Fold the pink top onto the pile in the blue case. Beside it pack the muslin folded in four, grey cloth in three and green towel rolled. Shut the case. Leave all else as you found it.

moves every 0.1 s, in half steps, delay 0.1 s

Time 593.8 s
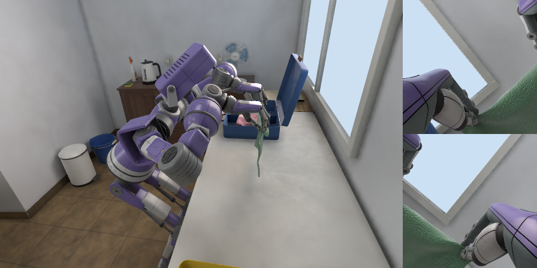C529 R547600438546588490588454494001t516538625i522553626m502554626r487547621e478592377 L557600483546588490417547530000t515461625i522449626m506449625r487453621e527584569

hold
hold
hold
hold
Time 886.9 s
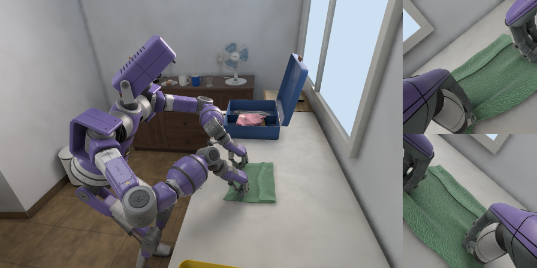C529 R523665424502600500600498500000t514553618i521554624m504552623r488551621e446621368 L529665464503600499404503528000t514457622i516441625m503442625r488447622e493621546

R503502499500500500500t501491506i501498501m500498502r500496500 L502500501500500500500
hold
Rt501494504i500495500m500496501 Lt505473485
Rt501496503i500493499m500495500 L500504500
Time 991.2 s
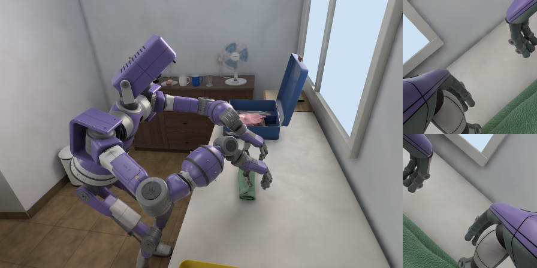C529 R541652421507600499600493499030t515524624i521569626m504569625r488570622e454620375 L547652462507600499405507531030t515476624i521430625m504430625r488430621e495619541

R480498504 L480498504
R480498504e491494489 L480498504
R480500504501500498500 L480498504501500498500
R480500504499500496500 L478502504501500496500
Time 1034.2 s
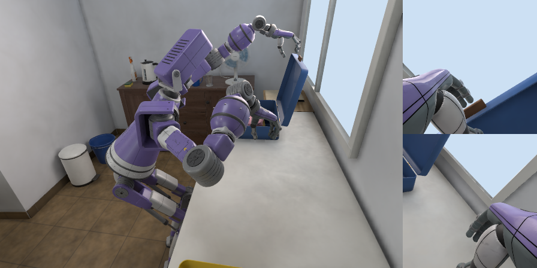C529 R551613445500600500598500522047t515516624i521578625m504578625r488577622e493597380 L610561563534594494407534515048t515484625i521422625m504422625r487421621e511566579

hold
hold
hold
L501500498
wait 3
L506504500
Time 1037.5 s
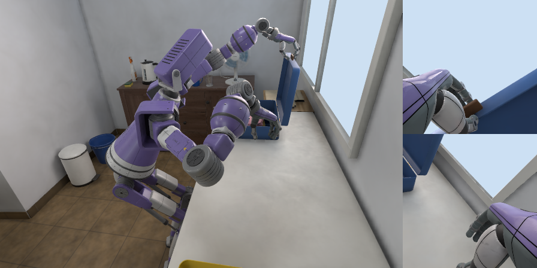C529 R551613445500600500598500522047t515516624i521578625m504578625r488577622e493597380 L609567564523597496404523516017t516464622i521433625m504432625r487429621e512565576

L467496506502500507500t498519504
L467496506500500506500t499505501
L471498506501500504500t500498500i500501500
L475498505i500501500m500501500
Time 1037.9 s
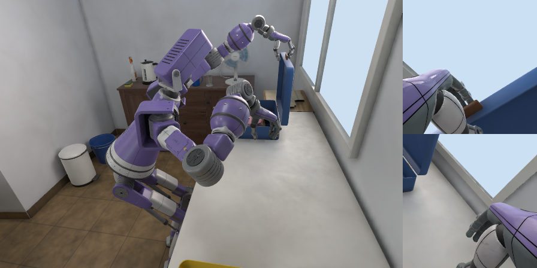C529 R551613445500600500598500522047t515516624i521578625m504578625r488577622e493597380 L602566566519598497403519516035t515479625i521429625m504430625r487429622e510565581

L486500504499500502500t500497499r500501500
hold
L500500500
hold
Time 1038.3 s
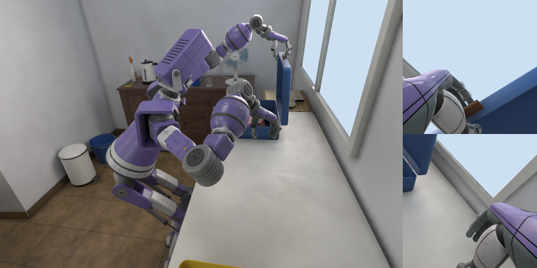C529 R551613445500600500598500522047t515516624i521578625m504578625r488577622e493597380 L600566566518598497403518516031t515476624i521430625m504430625r487430622e509565583

L498498499t500498500i500503500m500503500r500503500
L493496502t500496500i500505500m500505500r500505500
L486494506501500498500i500505500m500506500r500505500
L481496507501500496500t500496500i500504500r500505500
L479498506499500496500t500496500
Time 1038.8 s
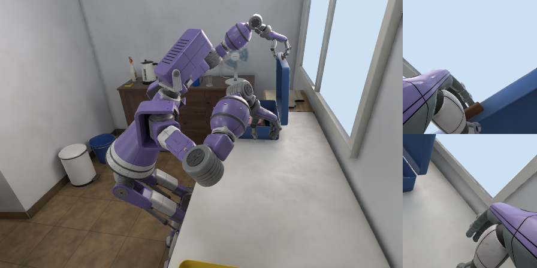C529 R551613445500600500598500522047t515516624i521578625m504578625r488577622e493597380 L598565567519598497403519516022t515473624i521435625m504435626r487434622e507566586

L475502505499500496500t501494499i500504499m500503499e477506535
L471504506499500496500t501485496i500509497m500506498
L464506508498502493500t502481493i499512496m500507497
L462508509497502491500t499505501i500497501m500498500
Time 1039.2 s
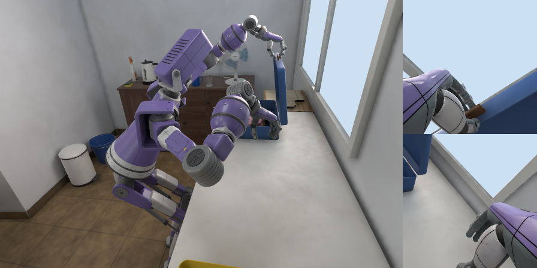C529 R551613445500600500598500522047t515516624i521578625m504578625r488577622e493597380 L593566568523597497404523516006t516462622i521442624m504440624r487437622e501569594

L457508510497502489500t499510503i500494502m500496501
L453512510499502489500t499511503i501494502m500496502
L451514510497502489500t500504502i500498501m500499501
L448516511496502486500t501500500
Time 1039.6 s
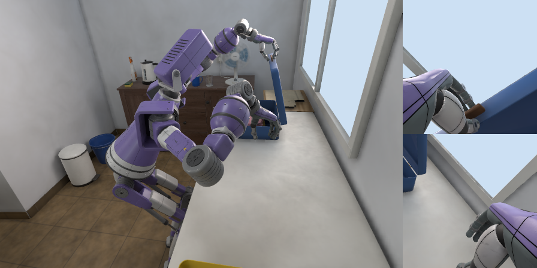C529 R551613445500600500598500522047t515516624i521578625m504578625r488577622e493597380 L586567570530595496406530516018t515470624i521437626m504437625r487437622e495573602

L444518512497504484500t500498500i500501500
L440522513495504482500i500501499
L442524511495502482500
L441526513495502482500
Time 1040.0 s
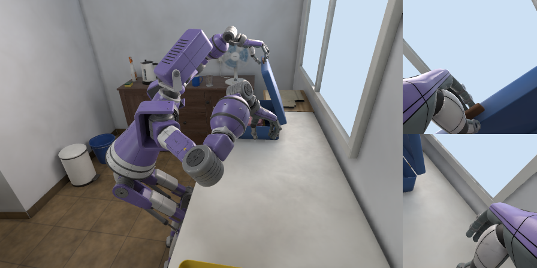C529 R551613445500600500598500522047t515516624i521578625m504578625r488577622e493597380 L573571572543590492411543517017t515469625i521437625m504437626r487437622e478583615

L444528512495504482500
L446532512495504482500
L446534511497504482500
L448534511497502484500
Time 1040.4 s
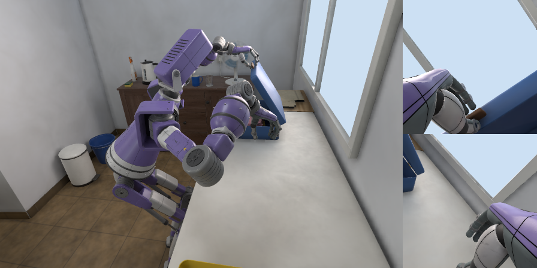C529 R551613445500600500598500522047t515516624i521578625m504578625r488577622e493597380 L562577574554583489419556517017t515470625i521437625m504437626r487437622e461591621

L453536510495502484500
L457534510495502484500
L464530508497504489500
L471526506499502491500e448518498
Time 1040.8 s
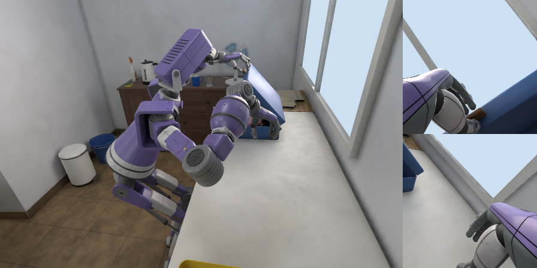C529 R551613445500600500598500522047t515516624i521578625m504578625r488577622e493597380 L552584576564575486426566517018t515470625i521437625m504437626r487437622e443596622

L484514503497502495500t500499499
hold
L502500501t501499499
hold
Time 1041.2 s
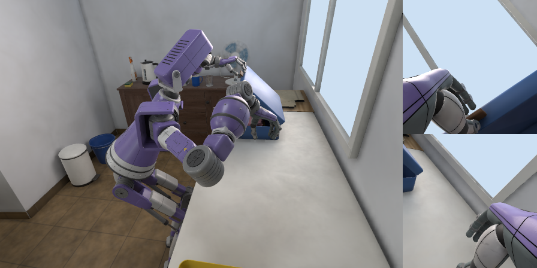C529 R551613445500600500598500522047t515516624i521578625m504578625r488577622e494597380 L549586577566573484429568517018t515470624i521437625m504437626r487437622e440597622

hold
Lt500498500
L497504501501500498500t500505500i500493500m500494500r500493500
L491508501500500494500t500508500i500492501m500492500r500492500
L482518503499500491500t500508500
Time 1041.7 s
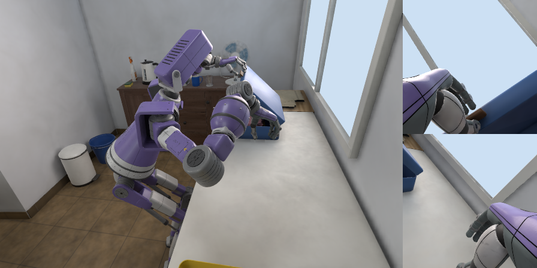C529 R551613445500600500598500522047t515516624i521578625m504578625r488577622e494597380 L549587577566573484429568517020t515471624i521436625m504435626r487435622e439597622

L475526507497500489500t500505500i500498500
L470532508497502489500
Re498500499 L466538508496502486500e438524483
L464546508497500484500
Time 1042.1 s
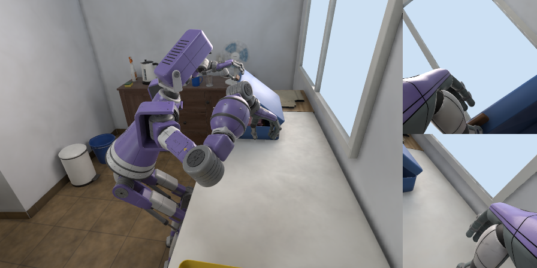C529 R551613445500600500598500522047t515516624i521578625m504578625r488577622e494597380 L544592578572567483435574516036t515480624i521430625m504429626r487429622e426601619

L464550508497500484500t500499500
L465552506496502486500t500498500
L467552506495502488500t500497500
L471554506497502491500
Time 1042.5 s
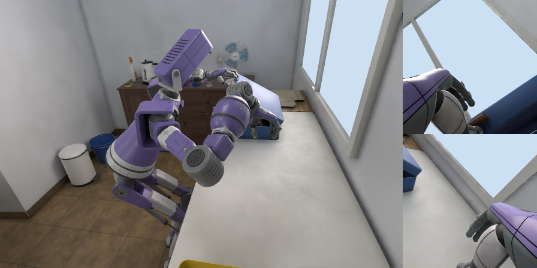C529 R551613445500600500598500522047t515516624i521578625m504578625r488577622e494597380 L538601580579559481443581515036t515480624i521430625m504429626r487429622e417607615

L473554506499500491500t500497500
L475556505499500491500t500497500
L477558505497500491500
L479556506497502491500
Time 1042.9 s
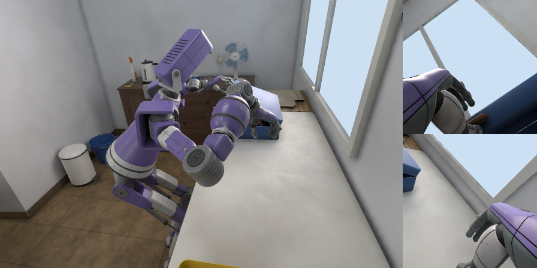C529 R551613445500600500598500522047t515516624i521578625m504578625r488577622e494597380 L531614581583551479451586513034t515478625i521430625m504429626r487429622e406617607

L482554505499502491500t500497500
L486552504498500493500t500498499
L489550503498500493500
L491544501497500495500
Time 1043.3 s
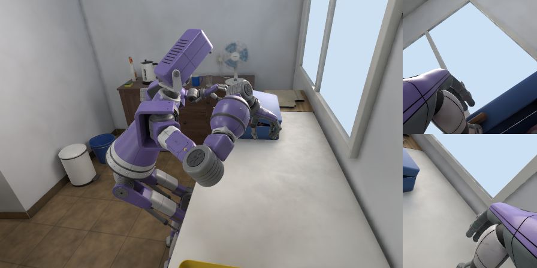C529 R551613445500600500598500522047t515516624i521578625m504578625r488577622e494597380 L528623582586546478456589512032t515477625i521430625m504429626r487429622e403620603

L493542502499502496500
L495534503
L496532501501500498500
L496526501t500498500
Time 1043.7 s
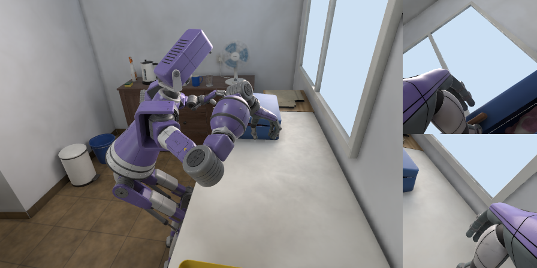C529 R551613445500600500598500522047t515516624i521578625m504578625r488577622e494597380 L526633582588542477459591511033t515477624i521430625m504429626r487429622e403623602

L497522501498500499500
L500518500
L500516500t500500501
L500514500501500498500t500502501
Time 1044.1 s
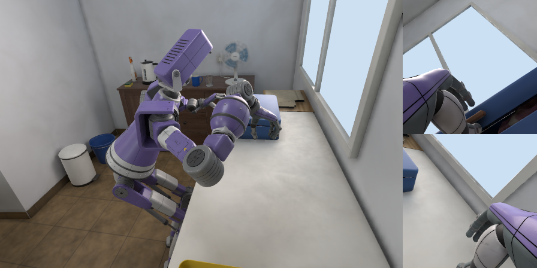C529 R551613445500600500598500522047t515516624i521578625m504578625r488577622e494597380 L526637582588541477460591510031t515475624i521430625m504429626r487429622e403625601

L500512500
L499510502t500501500
hold
L500504500i500501500
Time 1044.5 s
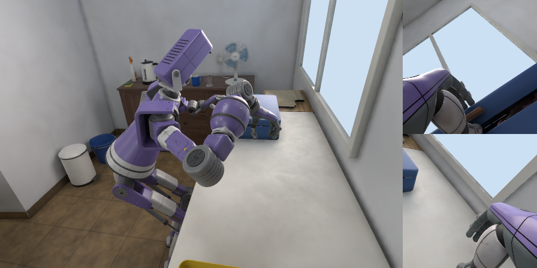C529 R551613445500600500598500522047t515516624i521578625m504578625r488577622e494597380 L526639582589540477461592511034t515477625i521428626m504428626r487429622e403625601

Lm500502499
hold
L500504500i500502500
L500506500m500503500
L502508501i500503499m500503499
L502510501
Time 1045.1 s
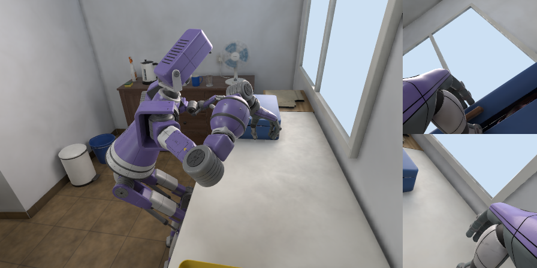C529 R551613445500600500598500522047t515516624i521578625m504578625r488577622e494597380 L526639582589540477461592511034t515477625i521428626m504428626r487428622e403625601

L502512501i500504499m501504499
L502512501
L502512501
L502514501i500505500m500505499
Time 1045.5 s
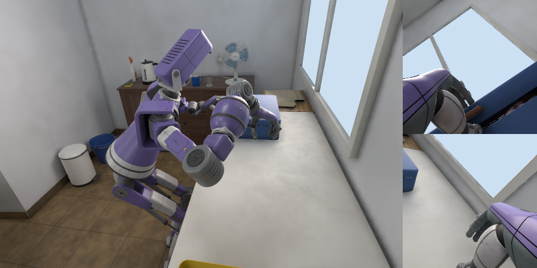C529 R551613445500600500598500522047t515516624i521578625m504578625r488577622e494597380 L525640582589540477462592511035t515477625i521427625m504427626r487428622e403626601

L502514501i500506500m500506499r500501499
L502516501
L502516501i500507499m500507499
L502516501i500507499r501502500
